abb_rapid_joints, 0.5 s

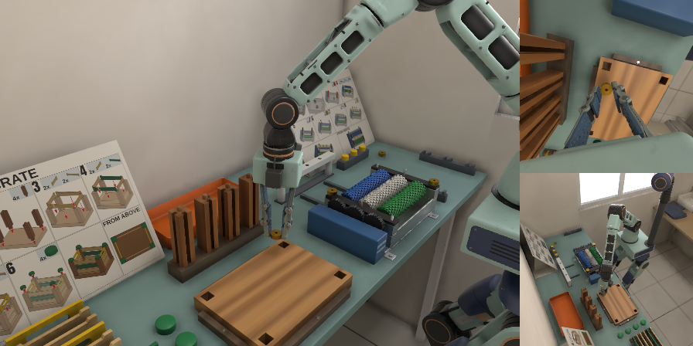R joints -21 41 22 98 -20 45 -67, 443 313 106, 0 0 -100, -87 -48 0, 26. Torso joints 385. Base. Camera -78 936 654, 60 -66 -45, -74 -68 0
MoveAbsJ [-21.3,41.0,21.6,97.8,-20.1,44.9,-66.6], vmax, fine, tool0;
g_MoveTo 25.7;
Set_torso [385.5];
Set_base [0.0,0.0,0.0];

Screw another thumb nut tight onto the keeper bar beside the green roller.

MoveAbsJ [-21.4,41.1,21.5,97.7,-20.2,45.0,-66.5], vmax, fine, tool0;
g_MoveTo 0.0;
Set_base [-20.0,-72.8,0.1];
